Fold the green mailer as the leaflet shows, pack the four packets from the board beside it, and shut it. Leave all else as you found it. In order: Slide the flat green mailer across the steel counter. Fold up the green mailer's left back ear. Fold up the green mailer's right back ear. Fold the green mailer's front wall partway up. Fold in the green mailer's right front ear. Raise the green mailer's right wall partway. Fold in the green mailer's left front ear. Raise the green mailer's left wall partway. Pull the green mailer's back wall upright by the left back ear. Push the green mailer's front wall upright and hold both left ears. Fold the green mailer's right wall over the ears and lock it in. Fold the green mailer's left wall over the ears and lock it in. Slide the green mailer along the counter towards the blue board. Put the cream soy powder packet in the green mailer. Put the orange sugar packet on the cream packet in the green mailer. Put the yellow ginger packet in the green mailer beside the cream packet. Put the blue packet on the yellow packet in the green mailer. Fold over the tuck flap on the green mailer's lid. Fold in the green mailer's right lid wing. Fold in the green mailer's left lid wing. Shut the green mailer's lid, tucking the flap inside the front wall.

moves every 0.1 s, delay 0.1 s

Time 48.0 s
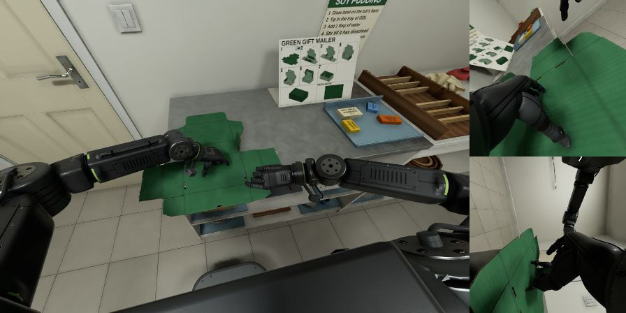C552 R515610313443568546419464454033t513508604i513571605m505537562r492534555l482533550e620563276 L482628340502600501411502455064t515514602i512412604m505463562r492466556l482467550e403569287 E488552

R481543452508498504500 Lt496494502
R475547466510501501500 Lt496493502
R473544492510504497500 Lt495492502i501498499
R475534515508505496500 Lt495491502
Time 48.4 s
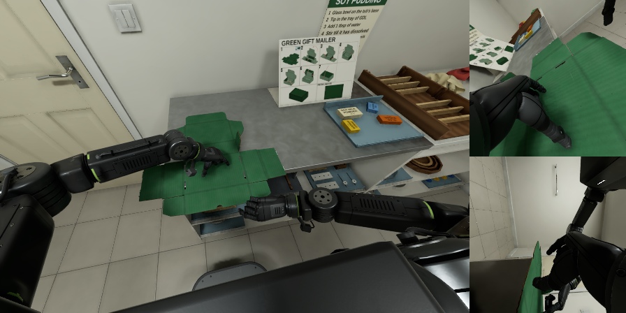C552 R508624299440561552421465449033t513508604i513571605m505537562r492534555l482533550e617577270 L483628340502600501411502455064t515515602i512412604m505463562r492466556l482467550e403569287 E488552

R481507524504504496500 Lt494490503i501499500
R489483522499502497500 Lt494489503i501501500
R494467520493501497500 Li501503501
R497463521488501496500t496500500 Lt493488503i501504501
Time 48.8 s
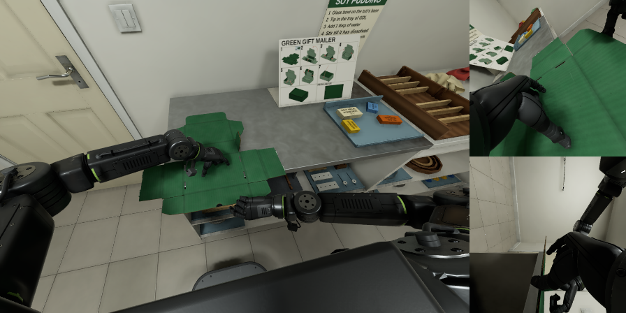C552 R503625304443561556419469451033t518508604i513571605m505537562r492534555l482533550e614578278 L483628340502600501411502455064t515514602i512412603m505463562r492466556l482467550e403569287 E488552

R496465528484500496500t492501500 Lt493487503i502505502
R495469533482500496500t490501500 Li503507502
R494475539481500496500t489501500 Lt493486503i503509503
R492482544480500495500t490500500e483472529 Lt493485503i503510503
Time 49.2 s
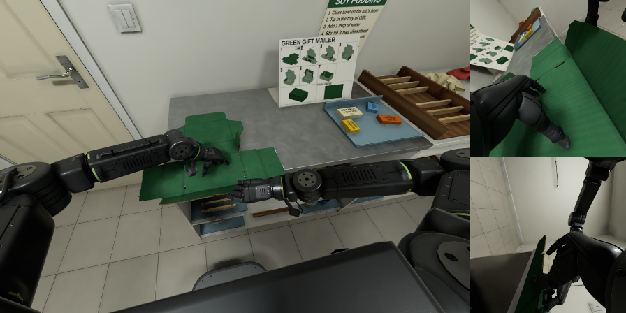C552 R502615311446571545417465456032t516509604i513571605m505537562r492534555l482533550e612563291 L482628340501600501411502455064t514514602i511412603m505463562r492466556l482467550e403569287 E488552

R491490546480499495500t491499500e481485526 Lt493485504i503512504
R491497547480500495500t491498500e481499522 Lt494484504i504513504
R492504542482500496500 Lt493483504
R493506536484500497500t492495499i500501500 Lt493483504i504512503
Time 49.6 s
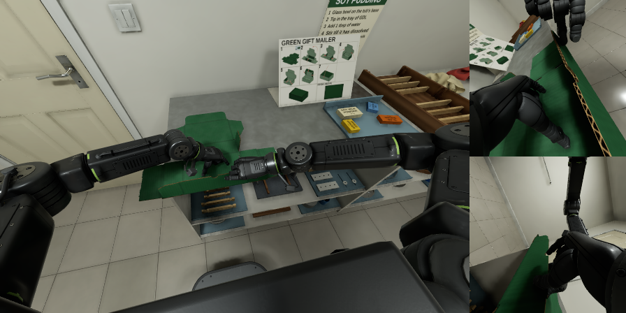C552 R500612324450582527415460465030t513511605i513571605m505537562r492534555l482533550e605556301 L483627340502600501411502454063t514514602i512413604m505463562r492466556l482467550e403569287 E488552

R497489520489501495500t493488498i500507500 Lt493482504
R503468505494502493500t493480497i500512500 Lt492482504
R520458494496503491500t495474495i500516499 Lt492481504
R540461487495503490500t497478494
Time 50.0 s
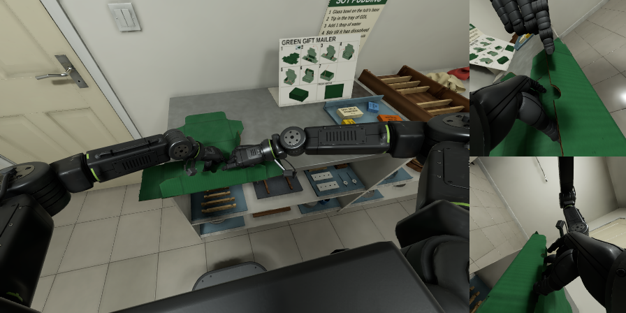C552 R501606327456587520412463470053t507494603i513583605m505537563r492534555l482533550e604550303 L483627340502600501411502454063t514513602i513413604m505463562r492466556l482467550e403568287 E488552

R557475482493503489500t501487495 Lt491480504
R566487478492502489500t505501501i500502499 Lt491480504
R568501476492502489500t506506504 Lt491479504
R566510477493502489500t505507504
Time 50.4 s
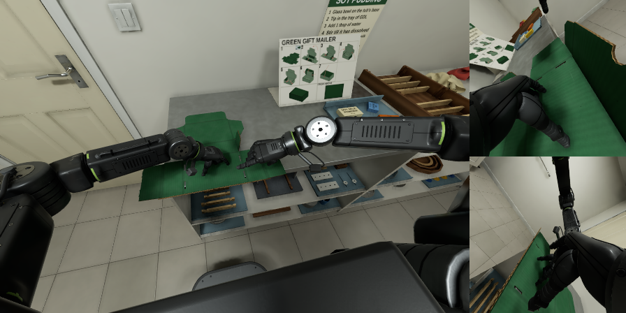C552 R519600321466593516408471475064t510485601i513587604m505537563r492534555l482533550e616545287 L482627340502600501411502454062t514513602i513412604m505463562r492466556l482467550e403568287 E488552

R550512483 Lt491478504
R530509490i500503499
R513504496498500497500 Lt490477504
hold
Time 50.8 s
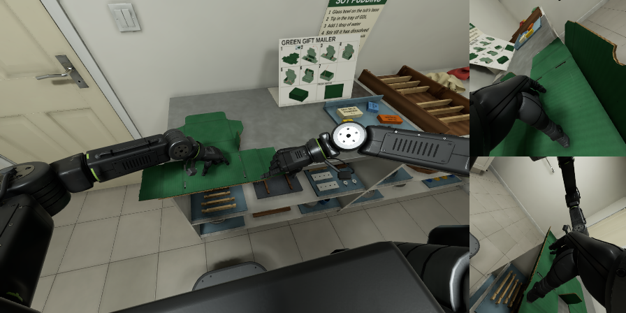C552 R532603316472595513406476477060t513489603i513587604m505537563r492534555l482533550e621548276 L482627340502600501411502454062t513513602i513412604m505463562r492466556l482467550e403568287 E488552

hold
Lt490476503
hold
Lt491476503
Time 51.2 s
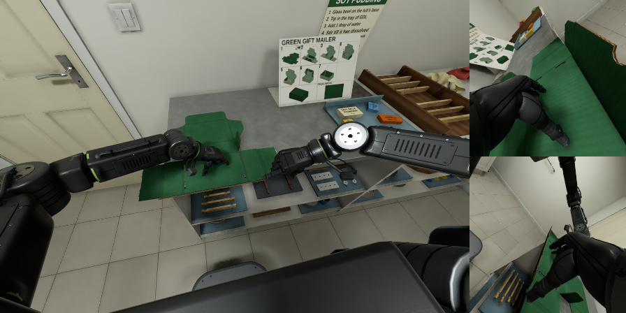C552 R532603316473596512406477477061t513489603i513588604m505537563r492534555l482533550e622548276 L482627340502600501411502454062t513512603i513412604m505463562r492466556l482467550e403568287 E488552

R499501503 Lt491475503
R499502504
R500502505
R500502504 Lt491475503
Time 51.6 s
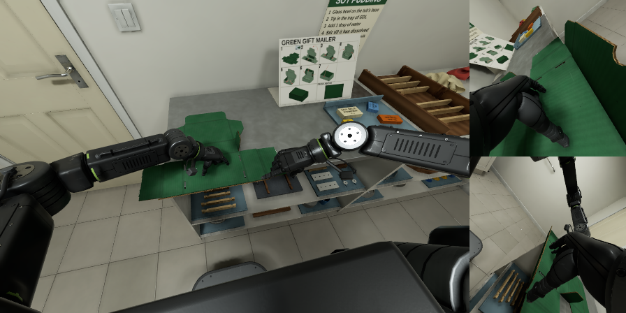C552 R532603317473596512405477477061t513489603i513588604m505537563r492534555l482533550e621548276 L482627340501600501411501454062t513512603i513412604m505463562r492466556l482467550e403568287 E488552

Lt491474503
hold
hold
R515516501498500496500
R529529500497501493500 Li504513503
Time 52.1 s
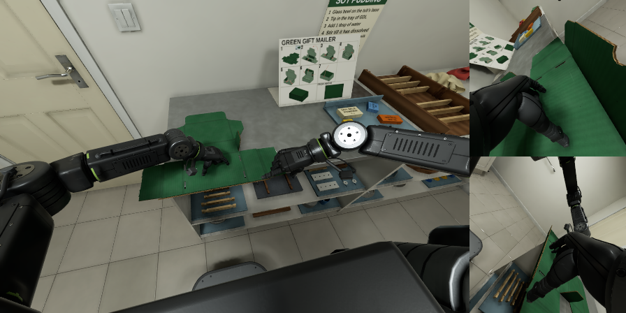C552 R532603317473596512405477477061t513489603i513588604m505537563r492534555l482533550e621548276 L482627340501600501411501454062t513512603i513412604m505463562r492466556l482467550e403568287 E488552

R530529500497501493500
R520519500498501495500 Lt491474503
hold
Lt491474503
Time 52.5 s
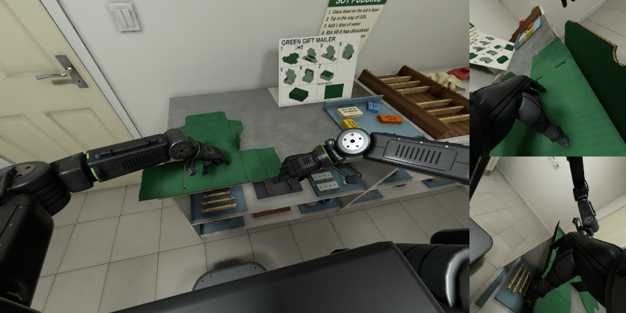C552 R541611316480597510404482479061t513489603i513588604m505537563r492534555l482533550e622550273 L482627340501600501411501454062t512512603i513412604m505463562r492466556l482467550e403568287 E488552

Lt491475503
Lt490476503
Lt490477503
Lt490478503
hold
Lt490479503
hold
hold
Lt490480503
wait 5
Lt491480503
hold
hold
hold
hold
R495514505500500499500 L498514499
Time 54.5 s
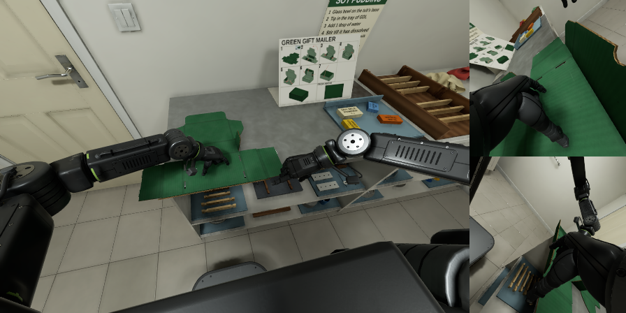C552 R541611316480597510404483479061t513489603i513588604m505537563r492534555l482533550e623550273 L482627340502600501411502454062t512512603i513413604m505463562r492466556l482467550e403568287 E488552

R491526508500500498500 L498513499
R488537510500500497500
R487537513500500497500
R489519525
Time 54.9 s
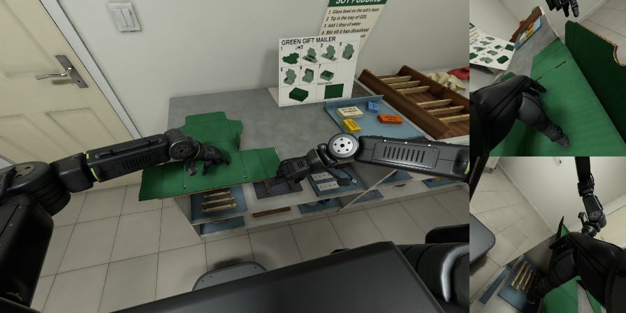C552 R538620319482598510404485479061t513489603i513588604m505537563r492534555l482533550e619549280 L482627340501600501411502454062t512512603i513412604m505463562r492466556l482467550e403568287 E488552

R491498539498500498500 Li503512503
R485483546497500498500 Lt491481503
R476480543495501498500
R464483533495501497500
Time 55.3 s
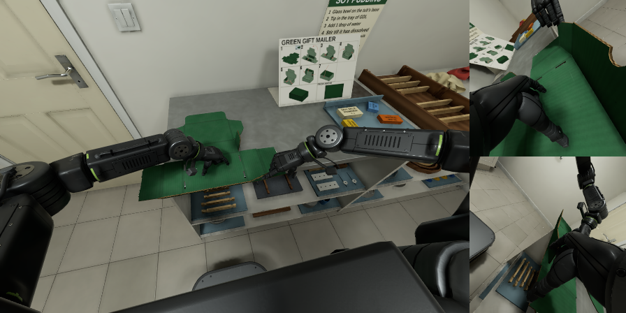C552 R534618330484599507403486479060t513489603i513587604m505537563r492534555l482533550e613548291 L482627340501600501411502454062t512512603i513412604m505463562r492466556l482467550e403568287 E488552

R456488523495501496500
R451494510495500495500i499503499 Lt492481503
R450500498495500494500
R454506484495500494500
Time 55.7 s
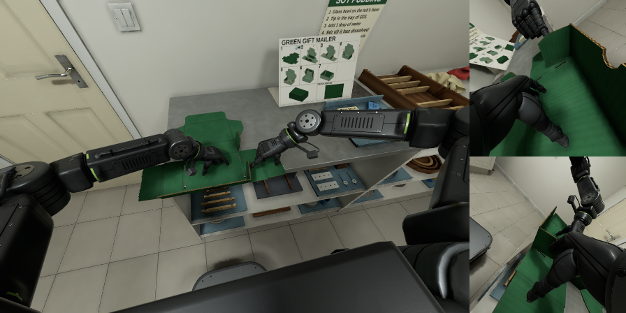C552 R521616335489599501403490480060t513489603i513588604m505537563r492534555l482533550e603546303 L482627340501600501411502454062t512512603i513412604m505463562r492466556l482467550e403568287 E488552

R461511475495501494500i499503499
R472515471496501495500i499503499 Lt492482503
R482515473496500497500 L499513499500502500500
R490512481e492499506
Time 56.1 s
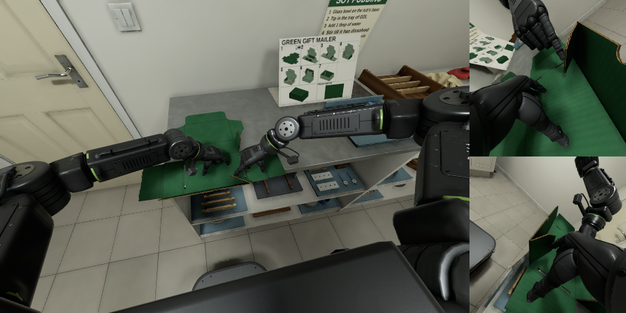C552 R512619328495600497402495481062t513489603i512590603m505537563r492534555l482533550e597545309 L483627340501600501411502454062t512512603i513412604m505463562r492466556l482467550e403568287 E488552

R496504490498500501500t500503501i501498501e497498502
R503485503500500506500t500508501i501491502
R508466513501500512500t500512501i501488502
R513458522500500517500t500507500i501492501
